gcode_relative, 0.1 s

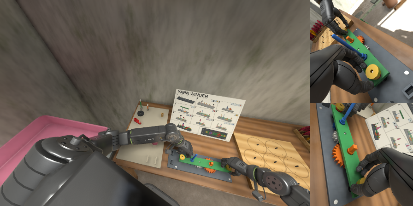R 417 -230 68, 1 0 -100, 48 88 0, 26, tips 12 19 105, 20 58 105, 5 58 105, -8 33 55, -18 33 50. L 379 -6 66, 0 0 -100, -19 98 0, 28, tips 15 -17 105, 20 -58 106, 6 -57 105, -8 -34 55, -18 -33 50. Base. Camera 117 39 701, 61 34 -72, 49 -87 0

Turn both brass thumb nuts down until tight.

T1 G91 G1 X18.9 Y-8.3 Z-0.2 A0.0 B0.1 C0.0 S24.1
T2 G91 G1 X-18.1 Y-4.3 Z-0.8 A0.0 B0.0 C0.0 S23.6
M100 (base) 0.4 0.1 0.0
